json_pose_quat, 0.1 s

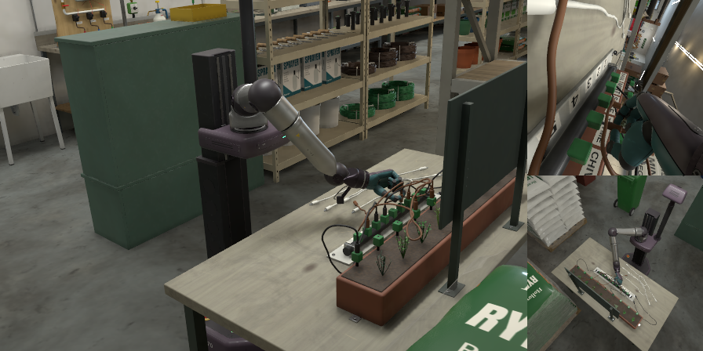R 646 89 82, 91 9 -39, -8 100 5, 0, tips 17 36 106, 19 57 108, 7 45 63, -10 43 56, -22 42 51. Base. Camera 1397 -1398 845, -62 68 -38, 75 66 -6
{"arm": {"position": [0.646, 0.089, 0.082], "rotation": [0.549, -0.022, 0.835, 0.042], "gripper": 0.000, "thumb": [0.017, 0.036, 0.106], "index": [0.019, 0.057, 0.108], "middle": [0.007, 0.045, 0.063], "ring": [-0.010, 0.043, 0.056], "little": [-0.022, 0.042, 0.051]}, "base": [0.000, 0.000, 0.000]}

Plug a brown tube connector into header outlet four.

{"arm": {"position": [0.646, 0.089, 0.077], "thumb": [0.020, 0.053, 0.095], "index": [0.022, 0.040, 0.097], "ring": [-0.010, 0.042, 0.056], "little": [-0.021, 0.041, 0.051]}}
